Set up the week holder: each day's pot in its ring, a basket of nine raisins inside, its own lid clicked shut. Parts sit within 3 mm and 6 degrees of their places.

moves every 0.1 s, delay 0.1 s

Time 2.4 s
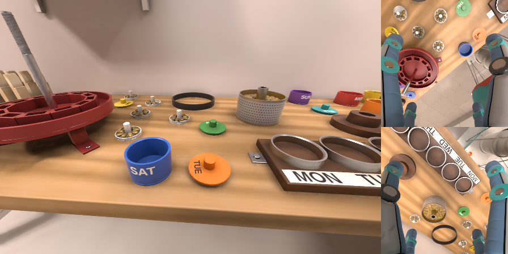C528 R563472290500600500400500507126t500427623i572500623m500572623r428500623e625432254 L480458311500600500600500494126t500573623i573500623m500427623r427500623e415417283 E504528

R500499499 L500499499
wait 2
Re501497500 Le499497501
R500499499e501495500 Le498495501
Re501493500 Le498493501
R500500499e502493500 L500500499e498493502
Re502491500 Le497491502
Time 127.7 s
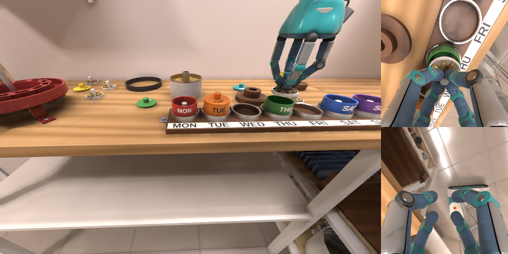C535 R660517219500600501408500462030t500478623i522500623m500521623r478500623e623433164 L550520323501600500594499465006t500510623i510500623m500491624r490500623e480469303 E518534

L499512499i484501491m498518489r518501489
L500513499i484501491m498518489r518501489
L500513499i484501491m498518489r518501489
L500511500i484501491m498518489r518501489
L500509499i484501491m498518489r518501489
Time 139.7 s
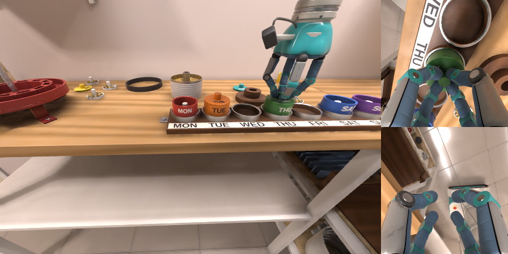C534 R660517219500600501408501462030t500478623i522500623m500521623r478500623e623433165 L550526324501600501407500536009t500512622i513500622m500490622r490500622e481473303 E518534

L500507500
L499501500
L499496500
L499492500
L500492499
hold
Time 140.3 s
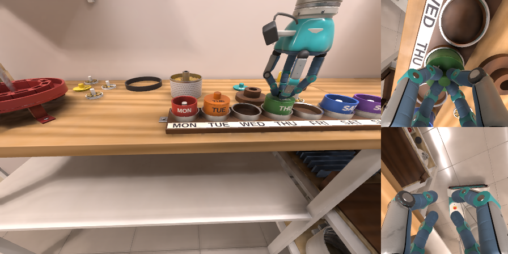C535 R660517219500600501408500462030t500478623i522500623m500521623r478500623e623432164 L550525323500600500407500536009t500513622i513500622m500490622r490500622e481472303 E518534

hold
hold
L499502500500499500500
L499505500
L499504499
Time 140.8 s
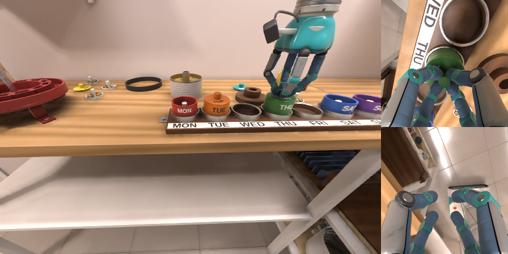C535 R660517219500600501408500462030t500478623i522500623m500521623r478500623e623432164 L550525324500600500406500535009t500513622i513500622m500490622r490500622e481472303 E518534

hold
hold
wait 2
E509500
E532500
E565500
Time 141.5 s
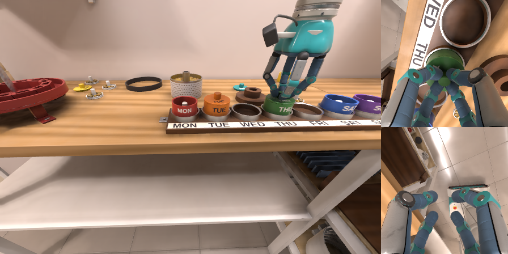C535 R660517218500600501407500462030t500478623i522500623m500521623r478500623e622433163 L550526323500600500407500536009t500513622i513500622m500490622r490500622e481473303 E518534

E594500
E609500
E605500
E582500
hold
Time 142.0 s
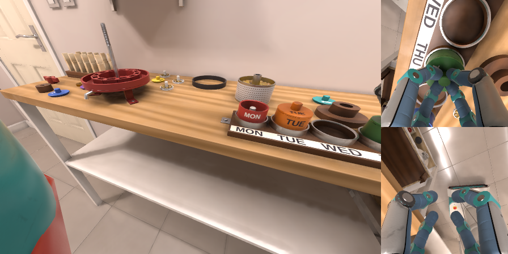C535 R639517149500600500400500506030t500478623i522500623m500521623r478500623e582433116 L587526291500600500431500573009t500513622i513500622m500490622r490500622e515473304 E544534

hold
hold
hold
hold
hold
hold
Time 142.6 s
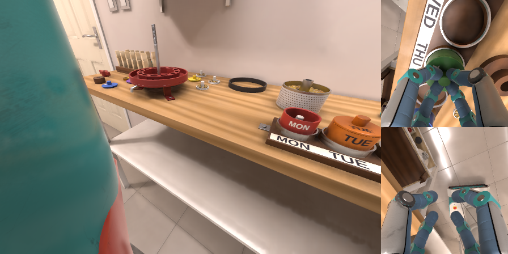C535 R624517127500600500403500523030t500478623i522500623m500521623r478500623e562433104 L596526276500600500445500583009t500513622i513500622m500490622r490500622e528473300 E554534

L500499500t500487493i481500489m500519488r519500488
L500498500t500498499i496500499m500504499r504500499
Lt500501500i501500500m500499500r499500500
L499498500t500502500i502500500m500498500r498500500
L499498500t500503499i503500499m500497499r497500499
L499497500t500506499i506500499m500492499r492500499
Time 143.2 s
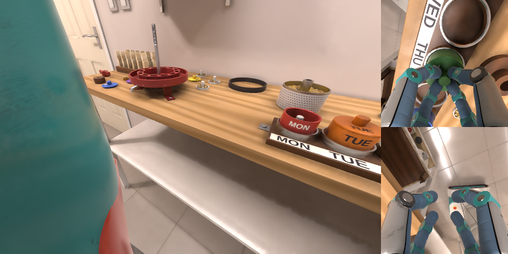C535 R624517127500600500403500523030t500478623i522500623m500521623r478500623e562432104 L596526276500600500445500583015t500515623i515500623m500487623r487500623e528473300 E554534

L500490500t500508500i508500500m500489500r490500500
L498482501500502500500t500505501
L490475505500505500500t500503501m500495501
L479472511500508500500
L467474519500511500500
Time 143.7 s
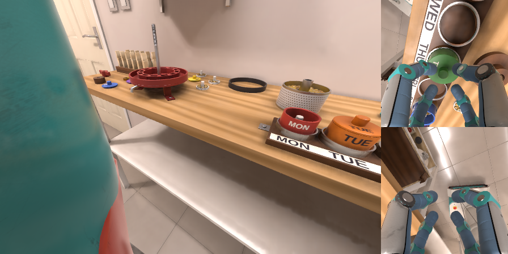C534 R624517127500600500403500523030t500478623i522500623m500521623r478500623e562433104 L592516278500600500450500587032t500523623i523500623m500477623r477500623e526468307 E554534

L459479523500513501500e477499548
L455484525500514501500
L454487526500514500500
L453489527500515500500e464494544
L453491527500515501500e462489540
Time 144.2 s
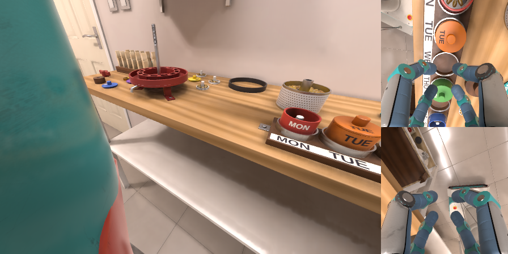C535 R624517127500600500403500523030t500478623i522500623m500521623r478500623e563433104 L571509290501600500471500596033t500523623i523500623m500477623r477500623e514468328 E554534

L454492526499516501500e460492536
L454492527500516501500
L454492528500516500500
L454494528500516500500
L455493529500517501500
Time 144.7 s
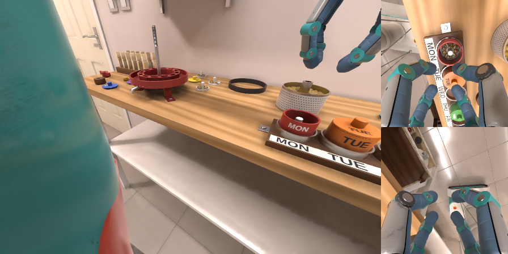C535 R624518127500600500403500523030t500478623i522500623m500521623r478500623e563433104 L544506307501600500503500600033t500523623i523500623m500477623r477500623e487465349 E554534

L456493530500517501500
L456493530500517500500
L456493530500517500500
L456494530500518500500
L456495530500518500500
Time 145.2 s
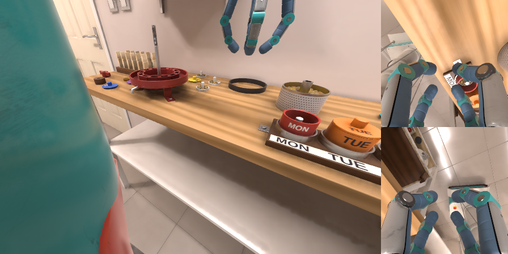C535 R624518127500600500403500523030t500478623i522500623m500521623r478500623e563433104 L523503321500600500531500595033t500523623i523500623m500477623r477500623e464463356 E554534

L456496531500518501500
L456497531500518501500
L455498530500518500500
L455499530500518500500
L455501530500518500500
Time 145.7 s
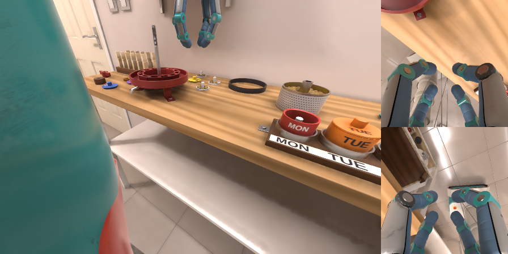C535 R624518127500600500403500523030t500478623i522500623m500521623r478500623e563433104 L499502338500600500560500580033t500523623i523500623m500477623r477500623e432457354 E554534

L456502530500518500500
L455504530501517500500
L455506529501517500500
L455507528500518500500e475473465
L455509528500518500500e481480470
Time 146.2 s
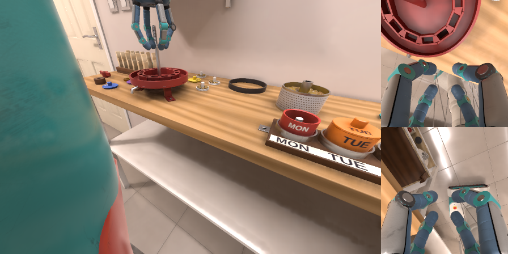C534 R624518127500600500403500523030t500478623i522500623m500521623r478500623e563433104 L475505354500600500582500557033t500523623i523500623m500477623r477500623e408440337 E554534

L455511527500517500500
L455512527501517500500
L455515526500516500500
L455516525500516500500
L456518524500516500500
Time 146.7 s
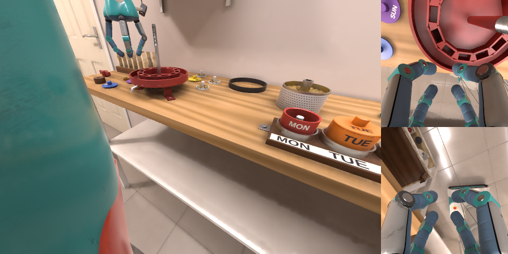C534 R624517127501600500403500523030t500478623i522500623m500521623r478500623e563433104 L451511368500600499595500530033t500523623i523500623m500477623r477500623e401431325 E554534

L457520524501515500500
L457522524501515501500
L459524522500514501500
L463525519500513500500
L468523517500511500500
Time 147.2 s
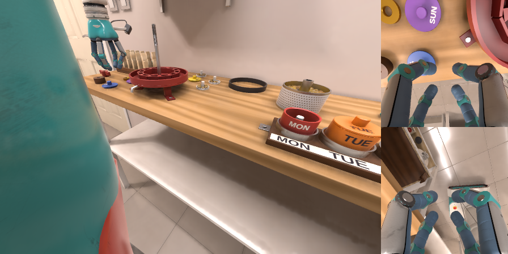C535 R624517127500600500403500523030t500478623i522500623m500521623r478500623e563433104 L428523380500600500600500504033t500523623i523500623m500477623r477500623e400433325 E554534

L477517512500508500500
L486511507501505500500
L494505503
hold
hold
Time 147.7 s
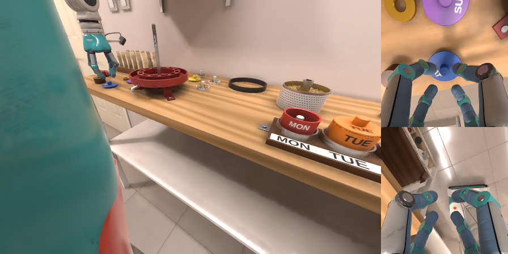C534 R624517127500600500403500523030t500478623i522500623m500521623r478500623e563433104 L419531385500600500600500493033t500523623i523500623m500477623r477500623e401436328 E554534

L500507500t500496500i496500500m500505500r504500500
L499514500t500495500i495500500m500506500r505500500
L499516500499500500500t500495500m500506500r505500500
L500512500t500495500i495500500m500506500r505500500
L500507499t500495500i495500500m500506500r505500500
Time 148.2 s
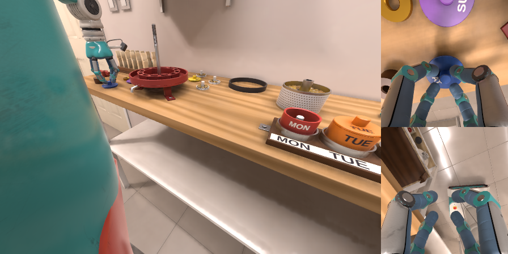C535 R624517127501600500403500523030t500478623i522500623m500521623r478500623e563433104 L419536385500600499600500493022t500518623i519500623m500482624r481500623e402438331 E554534

L500503499t500495500i495500500m500506500r505500500
Lt500495500i495500500m500506500r506500500
L500501500500500500500t500500499i495500500m500506500r506500500
Li495500500m500501499r501500499
Lt500500499
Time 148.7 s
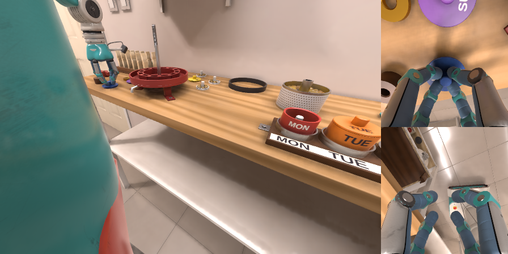C534 R624517127501600501403500523030t500478623i522500623m500521623r478500623e563433104 L419537385500600500600500493014t500515624i513500624m500488624r486500624e402439332 E554534

L501498500t500489495i488500493m500514492r514500492
L501492499t500481490i479500485m500525484r526500484
L500487499t500480488i475500481m500528481r530500480
L500484500t500484491i480500487m500522486r525500485
L500486500i481500488
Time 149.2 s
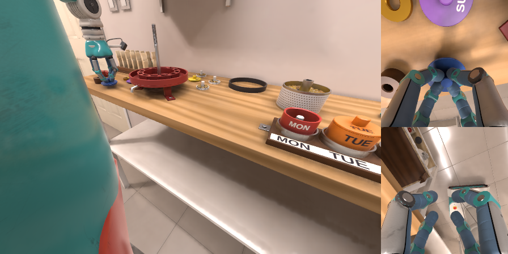C534 R624517127500600500403500523030t500478623i522500623m500521623r478500623e563433104 L419534385500600500600500493009t500513623i510500622m500490622r487500623e402438330 E554534

L500489500e496499495
L500493500m499522486
hold
hold
hold
Lm499522486
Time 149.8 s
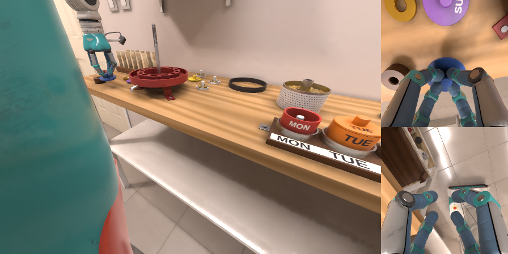C535 R624517127501600500403500523030t500478623i522500623m500521623r478500623e563432104 L419530385500600500600500493010t500513623i510500622m500490623r487500623e400437328 E554534

L500498499m499522486r525501484
L503492498m499522486r525501484
L507484495m498521486r525501484
L514472490i481501487m498521486r525501484
L520463485500501500500i481501488m498521487r525501484
L525459481500504500500i481501488m498521487r525501484
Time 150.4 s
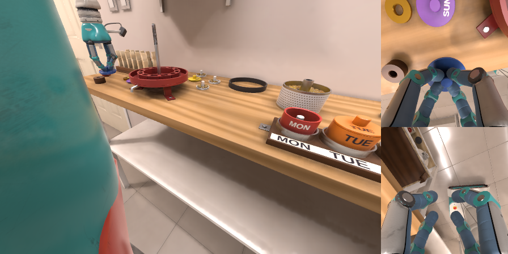C535 R624517127501600500403500523030t500478623i522500623m500521623r478500623e563432104 L424522382500600500600500493010t500513623i510500622m500490623r487500623e399434325 E554534

L529461478500508500500i481501488m498521487r525501484
L532465475500511500500i481501488m498521487r525501484
L533469472500513499500i481501488m498521487r525501484
L535474470500514499500t499482490i479501486m498523485r527501482
L538479468499514500500t499484491i481501488m497521487r525501484e498501498
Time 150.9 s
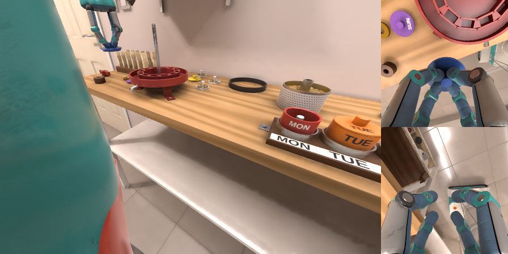C535 R624517127501600500403500523030t500478623i522500623m500521623r478500623e563432104 L440503369500600501597500475010t500513623i510500622m500490623r487500623e397428316 E554534

L540484468499514500500t499484491i481501488m497521487r526501484e500504505
L541488468500515500500t499482489i478501485m497524484r528501481e502505510
L542490468500515500500t499484491i481501488m497521487r526501484
L543492470499515499500t499484491i481501487m497521486r526501483
L545492473499515499500t499484491i481501488m497521487r526501484
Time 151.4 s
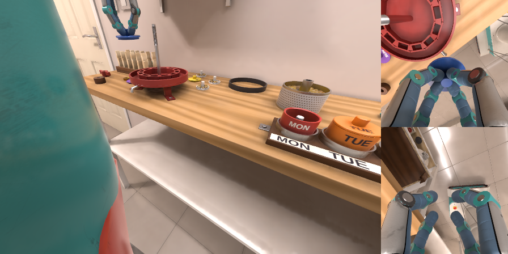C534 R624517127501600500403500523030t500478623i522500623m500521623r478500623e563433104 L462496352499600501587501450010t500513623i510500622m500490623r487500623e398429320 E554534

L546492474499515500500t499484491i481501488m497521487r526501484
L547491476500515500500t499484491i481501488m497521487r526501484
L548490478500515499500t499484491i481502488m497521487r526501483
L548488478499515499500t499484491i481502488m497521487r526501483
L547486478499514500500t499484491i481502488m496521487r526501483e564535540
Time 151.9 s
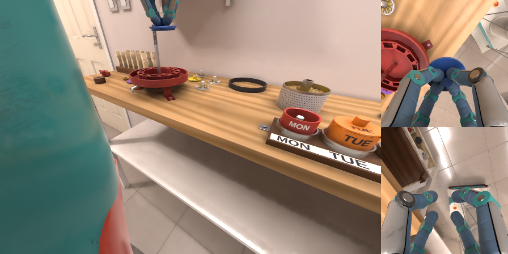C535 R624517127501600500403500523030t500478623i522500623m500521623r478500623e563433104 L487492339500600500569500428010t500513623i510500622m500490623r487500624e413444342 E554534

L547484477500513500500t499484491i481502488m496521487r526502483e566522529
L546482476500513500500t499483491i481502488m496521487r526502483e565505517
L544482475500511500500t499483491i481502488m496521487r526502482e559490507
L543482475500509500500t499483491i481502488m496521487r527502482e554482500
L543482474t499483491i481502488m496521487r527502482e552480495
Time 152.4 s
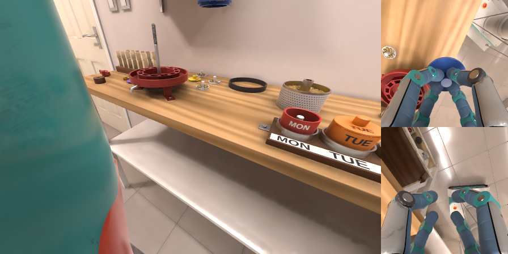C535 R624517127501600500403500523030t500478623i522500623m500521623r478500623e562432104 L512484327499600500551501414010t500513623i510500622m500490623r487500624e447452356 E554534

L543483473500502499500t499483490i481502488m496521487r527502482e549480491
L540486474t499483490i481502488m496521487r527502482e545482488
L535489477t499483490i481502488m496521487r527502482e538482486
L525494483t499483490i482502488m496521487r527502482e527489489
L515498490t499483490i482502488m496521487r527502482e516497494
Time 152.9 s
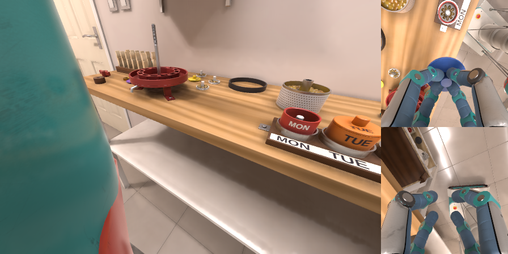C534 R624517127500600500403500523030t500478623i522500623m500521623r478500623e562433104 L534476313500600500548500412010t500513623i510500622m500490623r487500624e474441350 E554534

L507500496t499483490i482502488m496521487r527502481e508499497
Lt499483490i482502488m496521487r527502481
Lt499483490i482502488m496521487r527502481
Lt499483490i482502488m496521487r527502481
Lt499483490i482502488m496521487r527502481
Lt499483490i482502488m496521487r527502481
